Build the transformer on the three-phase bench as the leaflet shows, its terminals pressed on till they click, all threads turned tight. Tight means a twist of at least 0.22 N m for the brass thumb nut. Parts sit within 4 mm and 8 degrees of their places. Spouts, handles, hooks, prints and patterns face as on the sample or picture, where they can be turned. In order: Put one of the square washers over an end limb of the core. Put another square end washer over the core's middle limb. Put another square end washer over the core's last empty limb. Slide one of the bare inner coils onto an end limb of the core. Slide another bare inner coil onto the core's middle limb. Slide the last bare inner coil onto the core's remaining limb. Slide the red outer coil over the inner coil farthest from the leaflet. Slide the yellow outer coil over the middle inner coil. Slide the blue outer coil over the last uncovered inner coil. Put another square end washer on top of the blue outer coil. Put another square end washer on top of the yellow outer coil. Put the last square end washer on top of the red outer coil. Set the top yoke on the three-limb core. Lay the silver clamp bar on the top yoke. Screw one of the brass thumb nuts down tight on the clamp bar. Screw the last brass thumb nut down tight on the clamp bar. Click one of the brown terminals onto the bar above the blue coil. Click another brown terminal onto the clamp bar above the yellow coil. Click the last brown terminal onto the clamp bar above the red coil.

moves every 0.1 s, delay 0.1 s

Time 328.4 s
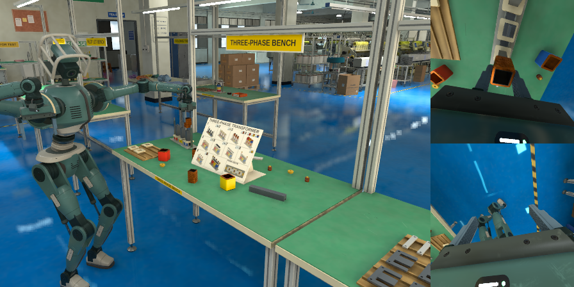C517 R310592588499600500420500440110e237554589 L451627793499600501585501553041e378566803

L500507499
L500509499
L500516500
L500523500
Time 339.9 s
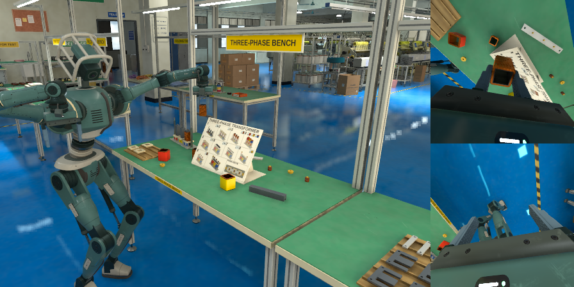C517 R352592563499600500421500438110e278554561 L480591727499600501600501491041e418551765

B520497584
B520497583
B519497581
B518497579
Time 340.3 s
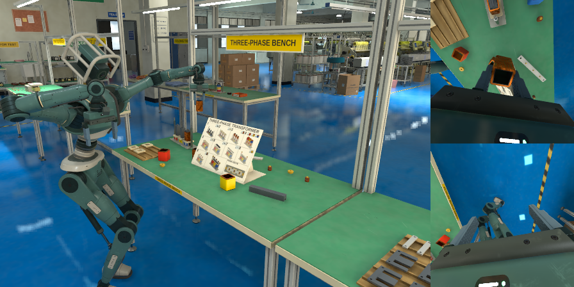C517 R387592570499600500439499421110e316554550 L472591761498600501599501515041e402551782

B517497575
B516497570
B515497563
B513497556
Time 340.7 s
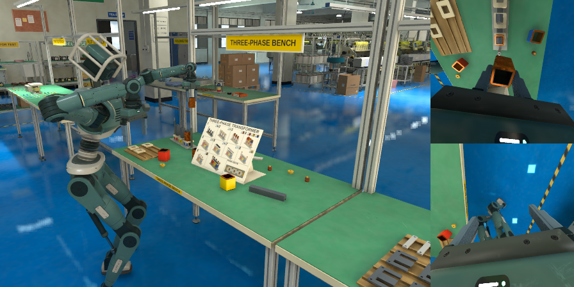C517 R417592583499600500458499409110e352554549 L458591788498600500593501537041e385551794

B511498548
B509498540
B507499531
B505499522
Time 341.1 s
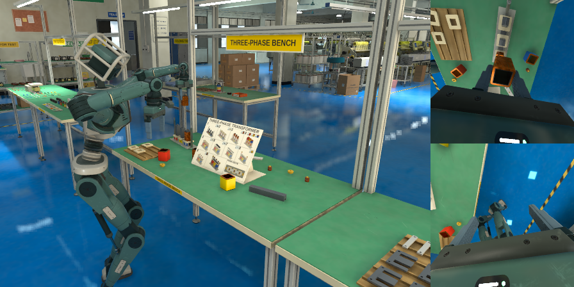C517 R435592596499600500471499404110e376554552 L445591804498600500587501550041e372551800

B503499511
hold
hold
hold
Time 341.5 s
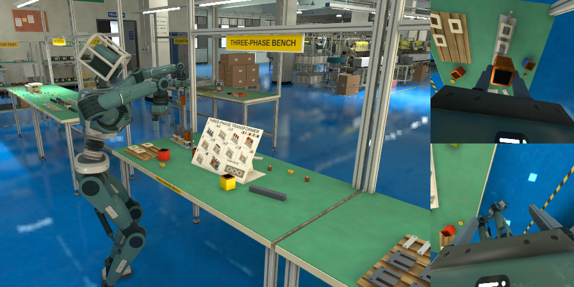C517 R440592600499600500475500403110e382554554 L441591809498600500585501553041e369551801

hold
hold
hold
L500506500
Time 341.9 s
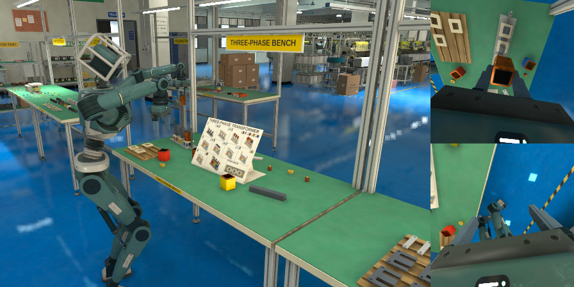C517 R439592600499600500475500403110e382554554 L441591808498600500585501553041e369551801

L500515500
L499528500
L499538501
L499545501
